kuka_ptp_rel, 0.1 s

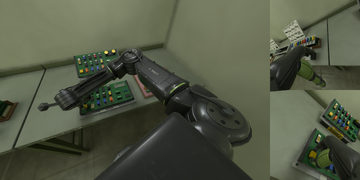R joints 88 7 -103 96 53 -87 111, 482 39 37, -2 4 -100, 96 -29 -3, 8, tips 15 30 124, 15 61 125, 7 45 63, -10 43 56, -22 42 51. L joints 67 73 -33 116 71 -99 42, 436 380 263, 0 0 -100, -98 -20 1, 96, tips 15 12 123, 21 -106 124, 4 -106 125, -13 -107 122, -28 -104 102. Torso joints 369. Base. Head -36 51. Camera 82 -43 521, 51 -38 -77, -59 -80 0

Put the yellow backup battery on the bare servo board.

R: PTP_REL {A1 0.24, A2 0.14, A3 0.21, A4 0.26, A5 0.23, A6 -0.22, A7 -0.08}
R: GRIP(0.0)
